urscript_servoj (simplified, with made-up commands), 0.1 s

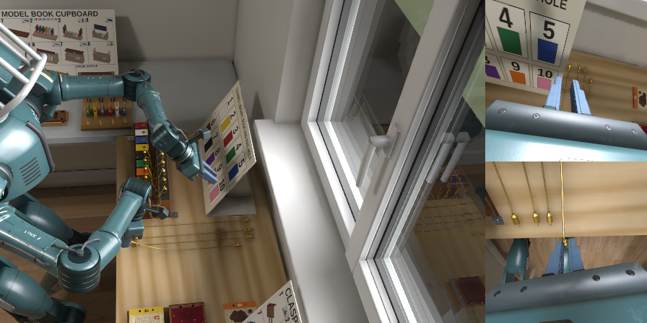R joints 90 31 -101 109 -82 85 -125, 362 -94 70, -21 -4 -98, 36 -93 -4, 10. L joints 85 21 -81 93 45 -89 -102, 597 71 185, 65 10 -76, 17 -99 2, 17. Torso joints 296. Base. Camera 601 -1062 1349, 5 72 -69, 100 1 8
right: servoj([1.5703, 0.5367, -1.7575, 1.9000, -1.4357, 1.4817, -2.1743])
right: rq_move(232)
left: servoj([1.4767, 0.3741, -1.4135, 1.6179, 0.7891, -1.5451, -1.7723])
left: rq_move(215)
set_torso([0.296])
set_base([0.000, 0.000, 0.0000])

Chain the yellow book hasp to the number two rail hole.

right: servoj([1.6461, 0.6528, -1.7669, 2.1919, -1.6469, 1.3678, -2.0739])
right: rq_move(255)
left: servoj([1.4392, 0.2133, -1.4628, 1.4929, 0.7070, -1.5193, -1.7052])
set_base([0.000, 0.000, 0.0001])
